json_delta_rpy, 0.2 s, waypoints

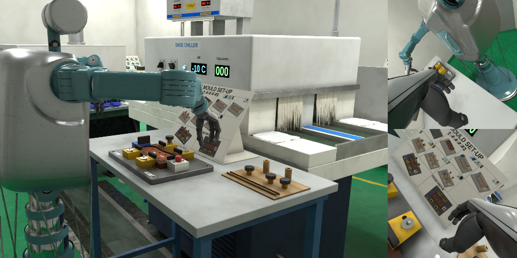R 527 -230 99, 0 0 -100, 97 23 0, 45, tips 15 17 124, 24 76 125, 6 76 125. L 315 321 153, 0 0 -100, 18 98 0, 64, tips 15 -7 124, 21 -87 126, 4 -86 125. Base. Camera -230 -1279 442, 54 81 -23, 83 -55 1

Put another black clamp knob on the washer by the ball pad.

{"right": {"position": {"x": 13.5, "y": -53.2, "z": 0.1}, "rotation": {"roll": 0.0, "pitch": 0.0, "yaw": 3.7}, "grip": 0.46, "thumb": {"thumb_x": -0.5, "thumb_y": 0.0, "thumb_z": 0.1}, "index": {"index_x": -0.4, "index_y": -0.2, "index_z": 0.0}, "middle": {"middle_x": 0.8, "middle_y": 0.2, "middle_z": -0.1}}, "left": {"position": {"x": 0.1, "y": -0.2, "z": 0.4}, "thumb": {"thumb_x": 0.1, "thumb_y": 0.0, "thumb_z": 0.0}, "index": {"index_x": 0.0, "index_y": -0.4, "index_z": 0.0}, "middle": {"middle_x": 0.1, "middle_y": 0.3, "middle_z": 0.0}}, "base": {"forward": 0.1, "left": 0.1, "turn_left": 0.0}}
